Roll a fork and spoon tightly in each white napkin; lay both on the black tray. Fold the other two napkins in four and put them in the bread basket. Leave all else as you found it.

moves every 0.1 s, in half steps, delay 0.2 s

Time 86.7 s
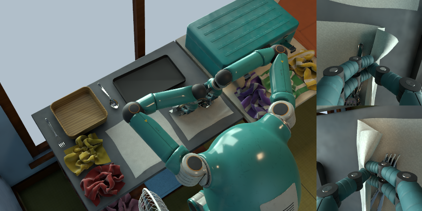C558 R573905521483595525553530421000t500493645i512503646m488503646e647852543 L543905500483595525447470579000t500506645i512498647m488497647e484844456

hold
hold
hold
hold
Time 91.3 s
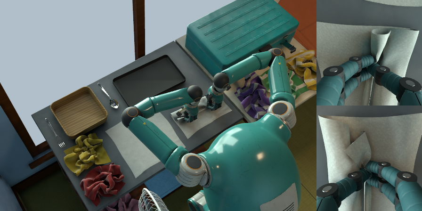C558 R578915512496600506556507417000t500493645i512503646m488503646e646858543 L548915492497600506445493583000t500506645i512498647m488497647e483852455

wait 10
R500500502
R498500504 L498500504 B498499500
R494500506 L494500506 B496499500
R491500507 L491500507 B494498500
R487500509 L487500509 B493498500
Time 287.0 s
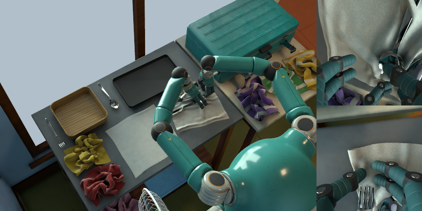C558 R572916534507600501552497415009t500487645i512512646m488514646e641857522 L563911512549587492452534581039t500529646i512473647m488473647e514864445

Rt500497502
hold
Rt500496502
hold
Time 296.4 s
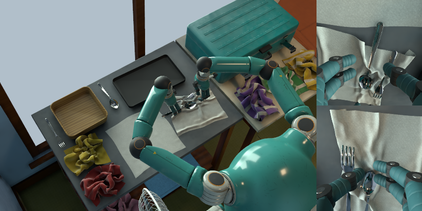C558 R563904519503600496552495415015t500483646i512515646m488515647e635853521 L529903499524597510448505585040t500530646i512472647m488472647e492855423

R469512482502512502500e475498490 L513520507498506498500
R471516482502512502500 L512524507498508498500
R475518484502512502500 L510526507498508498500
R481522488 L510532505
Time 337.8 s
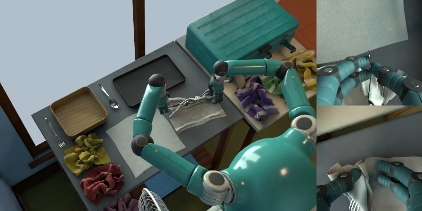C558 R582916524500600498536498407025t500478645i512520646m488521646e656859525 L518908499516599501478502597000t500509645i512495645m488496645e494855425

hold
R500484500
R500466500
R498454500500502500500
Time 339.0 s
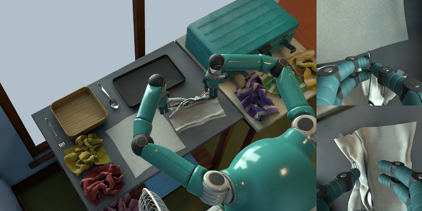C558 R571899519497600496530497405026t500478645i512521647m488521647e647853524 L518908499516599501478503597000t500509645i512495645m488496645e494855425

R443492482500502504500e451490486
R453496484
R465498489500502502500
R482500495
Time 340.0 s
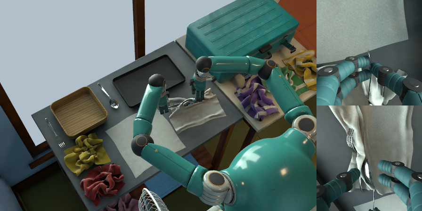C558 R556896514494600496528498404026t500478645i512521647m488521647e632851520 L518908499516599501478503597000t500509645i512495645m488496645e494855425

R492504495500496500500i500499500m500499500
R483506493500494498500t500507498i500495498m500494498
R477510490502492498500t500502500i500497500m500497500
R477516490502490498500t500506499i500495499m500495499
R483520491502490496500t500513495i500489497m500490497
R486522495500492498500t500502500i500498500m500498500
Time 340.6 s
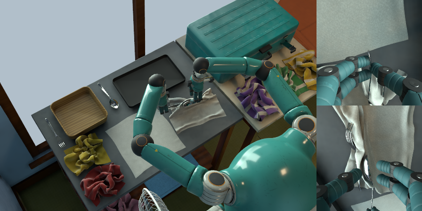C558 R553898513495600496531498405019t500482644i512518646m488518646e628851518 L518908499516599501478503597000t500509645i512495645m488496645e494855425

R490524495500496500500t500508497i500494498m500493498
R494528498t500492503i500506502m500506502
R498524498t500494503i500505502m500505502
R500518500
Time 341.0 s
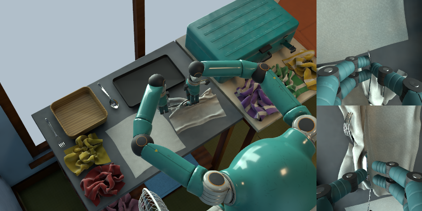C558 R550902511497600496537498407008t500488643i512512645m488513645e625853516 L518908499516599501478503597000t500509645i512495645m488496645e494855425

R500510500
R500504500
Rt500499500
hold
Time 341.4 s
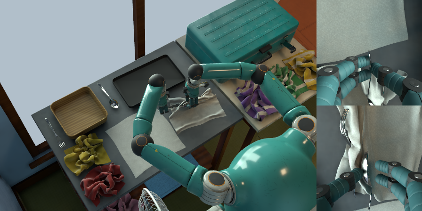C558 R549906511497600497537498407018t500482646i512517647m488517647e625856516 L518908499516599501478503597000t500509645i512495645m488496645e494855425

hold
hold
hold
Rt500505500i500495500m500495500
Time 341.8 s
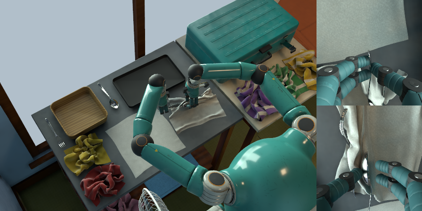C558 R549906511497600497537498407019t500481646i512517647m488517647e625856516 L518908499516599501478503597000t500509645i512495645m488496645e494855425

hold
Rt500505500i500495500m500495500
Rt500500499i500495500m500494500
Rt500499500i500495500m500495500
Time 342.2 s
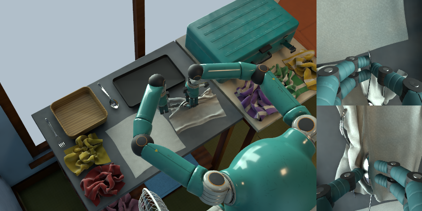C558 R549906511497600497537498407013t500484646i512514647m488514647e625856516 L518908499516599501478503597000t500509644i512495645m488496645e494855425

Ri500495500m500494500
Ri500494500m500494500
Ri500494500m500494500
Ri500499500m500494500 Lm500520489
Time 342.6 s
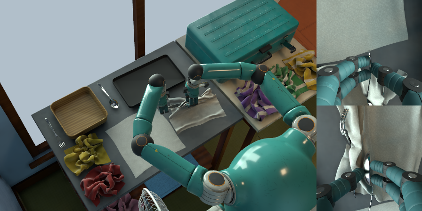C558 R549906511497600497537498407008t500484646i512509647m488509647e625856516 L518908499516599501478503597000t500509644i512495645m488496645e494855425

Rt500503499i500497499m500497499
Rt500512496i500491496m500492496
Rt500520491i500484492m500486492
Rt500523489i500482491m500483491
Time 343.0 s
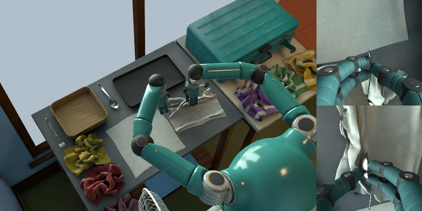C558 R549906511497600497537498407005t500483646i512507647m488504648e625856516 L518908499516599501478503597000t500509645i512495645m488496645e494855425

hold
hold
Rm500485492
hold
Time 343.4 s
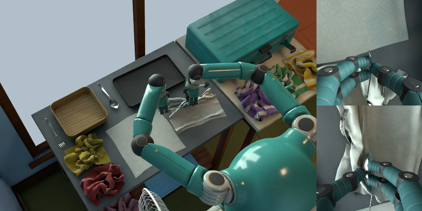C558 R549906511497600497536498407000t500486645i512505647m488503646e625856516 L518908499516599501478503597000t500509645i512495645m488496645e494855425

hold
hold
hold
hold
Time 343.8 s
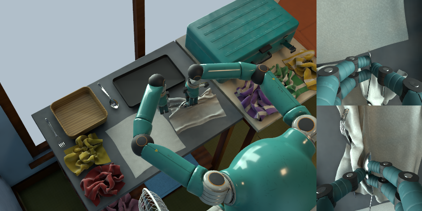C558 R549906511497600497536498407000t500487645i512505647m488503646e625856516 L518908499516599501478503597000t500509645i512495645m488496645e494855425

hold
Lt500483491i500512494m500512494
Lt500497499i500502499m500502499
Lt500501500i500499500m500499500
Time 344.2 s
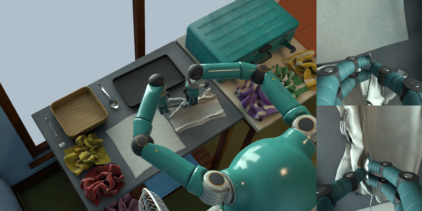C558 R549906511497600497536498407000t500487645i512505647m488503646e625856516 L518908499516599501478503597000t500509645i512495645m488496645e494855425

Lt500502500i500498500m500497500
Lt500502499i500497500m500496500
Lt500505499i500493500m500491500
Lt500513500i500484500m500485501
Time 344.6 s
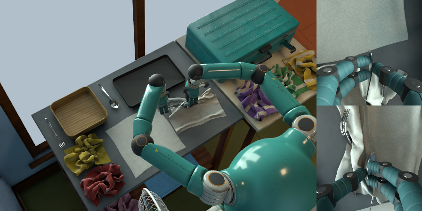C558 R549906511497600497536498407000t500487645i512504646m488502646e625856516 L518908499516599501478503597002t500512646i512493646m488494645e494855425

Lt500510500m500486501
Li500490501
Lt500502500m500495501
hold
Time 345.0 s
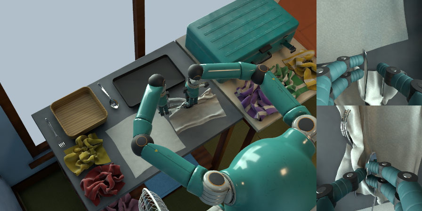C558 R549906511497600497536498407000t500487645i512503646m488502646e625856516 L518908499516599501478502597023t500522645i512481646m488482646e494855425

hold
hold
hold
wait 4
L506502498500498500500t500499500i500501500m500501500
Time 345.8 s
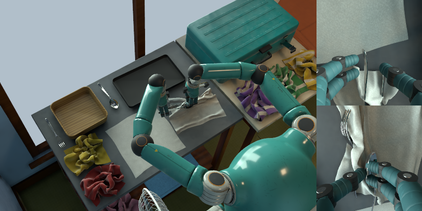C558 R549906511497600497537498407000t500487645i512503646m488502646e625856516 L518908499516599501478502597030t500524645i512476647m488477647e494855425

L512502497500494500500t500496499i500504499m500504499
L518504497498492498500t500498500i500502500m500502500
L522504498498492498500t500500501i500501500m500499500
L522506498498492498500t500502501m500498501
L522508496500490498500m500499500
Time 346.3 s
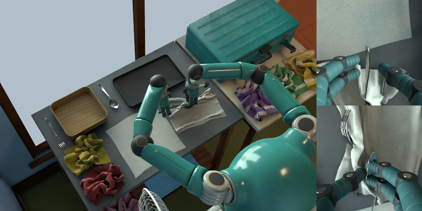C558 R549906511497600497537498407000t500487645i512503646m488502646e625856516 L520908499516599501474503597025t500521645i512479646m488480646e494855425

L520510496500490498500
L518512497500490498500
L518514497498490496500
L518516497498490496500
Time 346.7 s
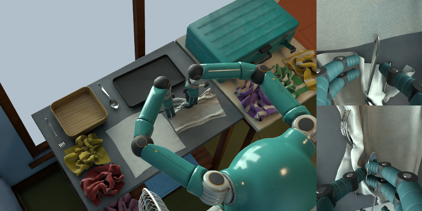C558 R549906511497600497537498407000t500487645i512503646m488502646e625856516 L525910498517598502468504595028t500523646i512478646m488478647e494856425

L516516495500492498500
L513518493
L509516493500498500500
L506510494
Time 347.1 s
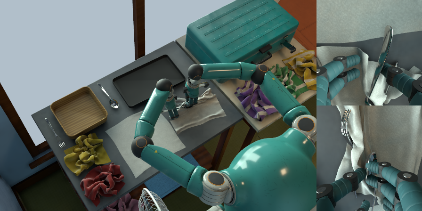C558 R549906511497600497537498407000t500487645i512503646m488502646e625856516 L528913497519598503461505592028t500523646i512478646m488478646e494859425

L502504496
L500502498
hold
hold
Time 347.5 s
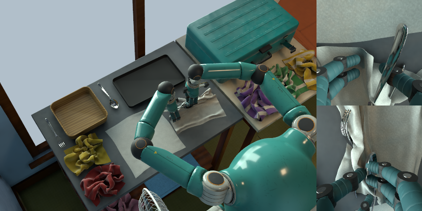C558 R549906511497600497537498407000t500487645i512503646m488502646e625856516 L530915496519598503460505592028t500523646i512478646m488478646e494860424

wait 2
L500502500
L502504500
L502506500
hold
L500504500
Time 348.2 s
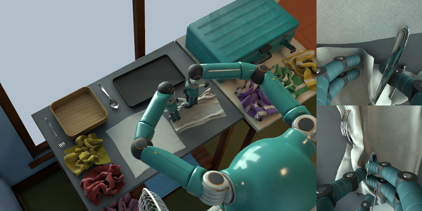C558 R549906511497600497537498407000t500487645i512503646m488502646e625856516 L530916496519598503460505592028t500523646i512478646m488478646e494860424

hold
hold
Lt500495500i500505500m500504500
hold
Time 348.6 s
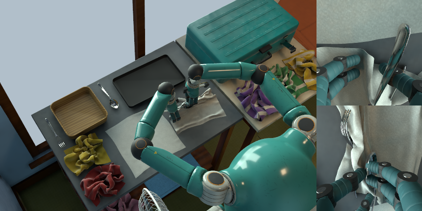C558 R549906511497600497537498407000t500487645i512503646m488502646e625856516 L530916496519598503460505592027t500523645i512478646m488478646e494860424

Lm500504500
Lt500495500i500505500m500504500
Lt500495500i500505500m500504500
Lt500495500m500504500
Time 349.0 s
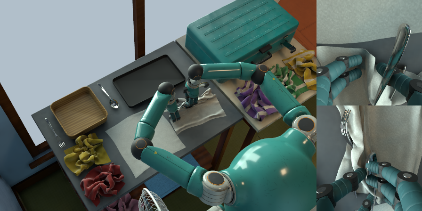C558 R549906511497600497537498407000t500487645i512503646m488502646e625856516 L530916496519598503460505592020t500519645i512482646m488482646e494860424

Lt500495500i500505500m500504500
Lt500495500i500505500m500504500
Lt500495500m500504500
Lt500495500i500505500m500505500
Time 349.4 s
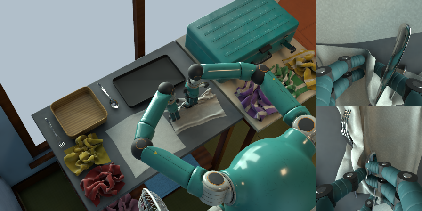C558 R550906511497600497537498407000t500487645i512503646m488502646e625856516 L530916496519598503460505592011t500513645i512485646m488486646e494860424

Lt500495500i500505500m500505500
Lt500495500m500505500
Lt500495500i500505500m500505500
Lt500500499i500505500m500505500
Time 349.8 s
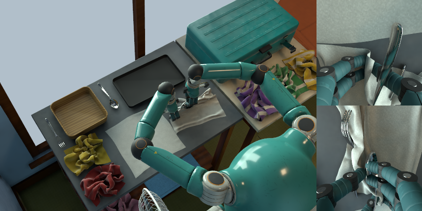C558 R549906511497600497537498407000t500487645i512503646m488502646e625856516 L530916496519598503460505592001t500508646i512489646m488491647e494860424

Lt500501499m500506500
Li500506500m500507499
Li500506499
Li500506500
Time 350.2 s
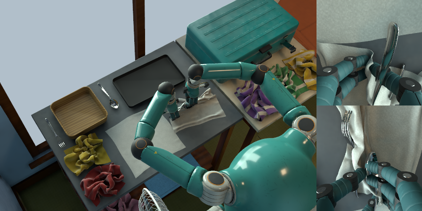C558 R550906511497600497537498407000t500487645i512503646m488502646e625856516 L530916496519598503460505592000t500508646i512492647m488495647e494860424

L498504502i500506499
Lt500488494i500508496m500510495
Lt500477488i500516491m500518490
Lt500470481i500522487m500524486
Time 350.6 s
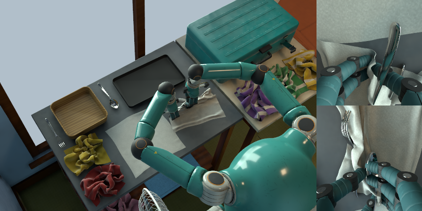C558 R550906511497600497537498407000t500487645i512503646m488502646e625856516 L530916496519598503460505592000t500510646i512495647m488497648e494860424

L500502500i500521488
hold
hold
L500504500
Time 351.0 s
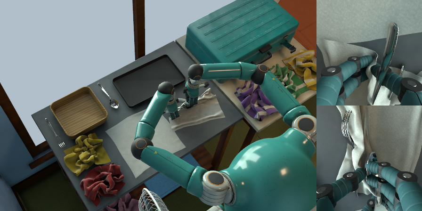C558 R549906511497600497537498407000t500487645i512503646m488502646e625856516 L530916496519598503460505592000t500508645i512497646m488498647e494860424

hold
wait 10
R506500502
R510500505
R512500505
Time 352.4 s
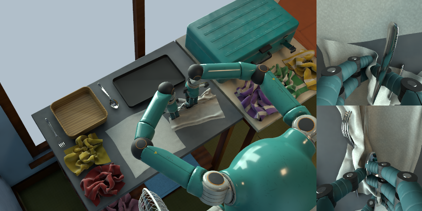C558 R550906511497600497537498407000t500487645i512503646m488502646e625856516 L530916496519598503460505592000t500508645i512497646m488498647e494860424

R510500503
R512500505
R512500507
R513500507
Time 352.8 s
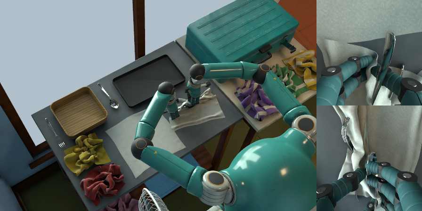C558 R552907511497600497537498407000t500487645i512503646m488502646e627856517 L530916496519598503461505592000t500508645i512497646m488498647e494860424

R514500505
R512500505
R510502505
R510500505
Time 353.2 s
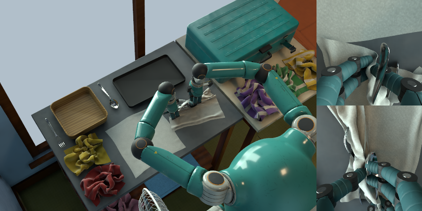C558 R554907512497600497537498407000t500487645i512502646m488502646e629856518 L530916496519598503461505592000t500508645i512497646m488498647e494860424

R512500505
R512500505
R512500505
R510500505
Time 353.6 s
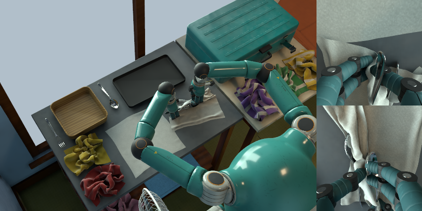C558 R556907513497600497537498407000t500487645i512502646m488502646e632856519 L530916496519598503461505592000t500508645i512497646m488498647e494860424

R512500505
R512500505
R513500507
R513500507
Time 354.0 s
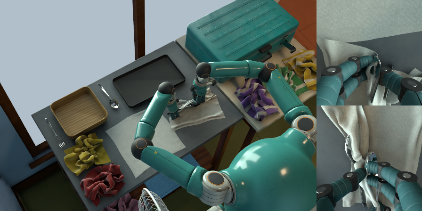C558 R559907514497600497537498407000t500487645i512502645m488502646e634857520 L530916496519598503461505592000t500508645i512497646m488498647e494860424

R513500507e512492505 L496504498
R513500507
R510500505
R510500505
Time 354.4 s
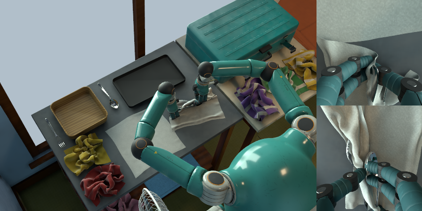C558 R562907515497600497537498407000t500487645i512502645m488503646e636856521 L530916496519598503461505592000t500508645i512497646m488498647e494860424

R510500503
hold
hold
hold
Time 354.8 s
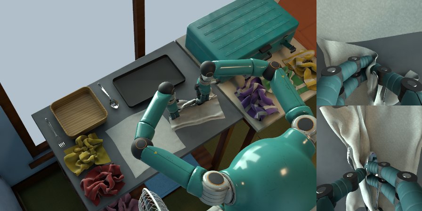C558 R564907516497600497537498407000t500487645i512502645m488502646e639856522 L530916496519598503461505592000t500508645i512497646m488498647e494860424

R500500500
R504500502
R510500505
R512500505
R512500503
R510500503
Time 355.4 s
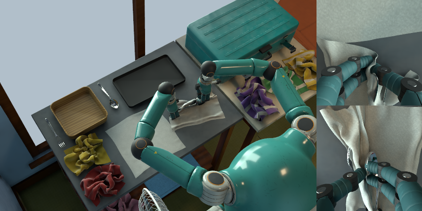C558 R565907516497600497537498407000t500487645i512502645m488502646e640856522 L530916496519598503461505592000t500508645i512497646m488498647e494860424

R510500503
R512500505
R512500505
R510500505
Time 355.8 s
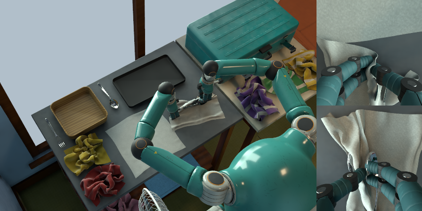C558 R567907517497600497537498407000t500487645i512502645m488502646e642856523 L530916496519598503461505592000t500508645i512497646m488498647e494860424

R510500503
R512500503
R512500505
R512500505
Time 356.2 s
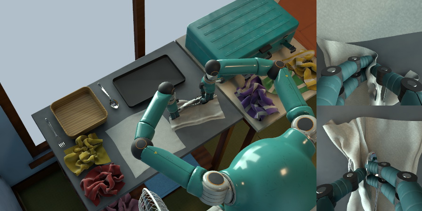C558 R569907518497600497537498407000t500487645i512502645m488502646e645856523 L530916496519598503461505592000t500508645i512497646m488498647e494860424

R512500503
R514500505
R512500505
R510500505
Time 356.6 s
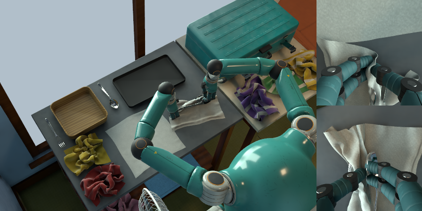C558 R572907518497600497537498407000t500487645i512502645m488502646e647856524 L530916496519598503461505592000t500508645i512497646m488498647e494860424

R512500505
R512500505
R512500503
R512500503
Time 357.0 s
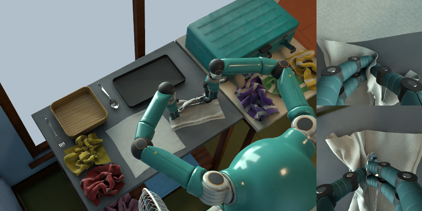C558 R574907519497600497537498407000t500487645i512502645m488502646e649856524 L530916496519598503461505592000t500508645i512497646m488498647e494860424

R514500505
R510500505
R510500503
R510498503
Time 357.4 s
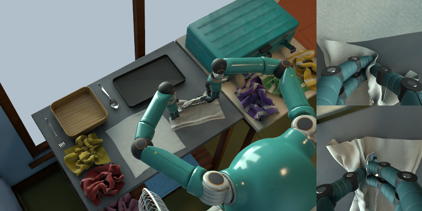C558 R577907520497600497537498407000t500487645i512502646m488502646e652856524 L530916496519598503461505592000t500508645i512497646m488498647e494860424

R510498505
R510500505
R510500503
hold
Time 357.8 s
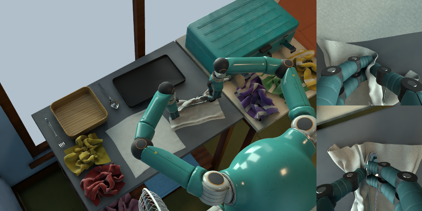C558 R579907521497600497537498407000t500487645i512502646m488502646e654856525 L530916496519598503461505592000t500508645i512497646m488498647e494860424

R502500500
hold
hold
R507490490498496498500
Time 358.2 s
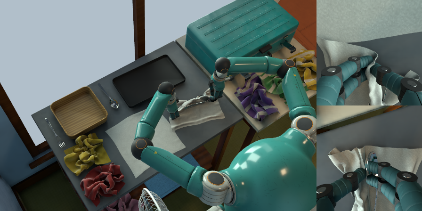C558 R580907521497600497537498407000t500487645i512502646m488502646e656856525 L530916496519598503460505592000t500508645i512497646m488498647e494860424

R514482477494492496500
R519484463490490495500
R522492454487490493500e506494500
R520498445483490491500
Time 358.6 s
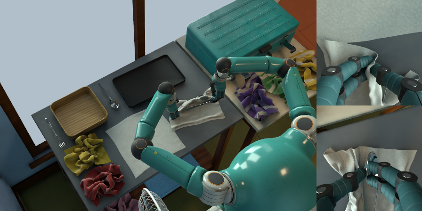C558 R583905518499600494540495408000t500487645i512502646m488502646e656855525 L530916496519598503460505592000t500508645i512497646m488498647e494860424

R518500443481490490500
R516506443481490490500
R516508445481492490500
R516518445481494488500
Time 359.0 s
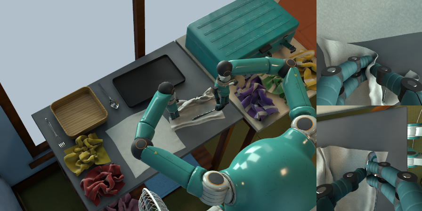C558 R587904506506598482546481413000t500487645i512502646m488502646e656855525 L530916496519598503460505592000t500508645i512497646m488498647e494860424

R514526451481494488500
R511528461485496491500
R508524473488498493500
R505514486494498498500
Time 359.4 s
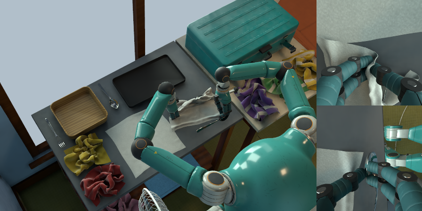C558 R590908494515594469548466419000t500487645i512502646m488502646e655860524 L530916496519598503460505592000t500508645i512497646m488498647e494860424

hold
R500500500
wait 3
R490502497
R478502494498502502500
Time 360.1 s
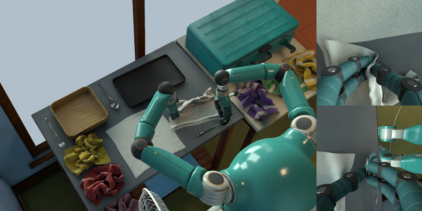C558 R591911492517593466548462421000t500487645i512502646m488502646e654863524 L530916496519598503460505592000t500508645i512497646m488498647e494860424

R474502494
R476502496500502504500e484496499
R476504494500500504500
R476502494
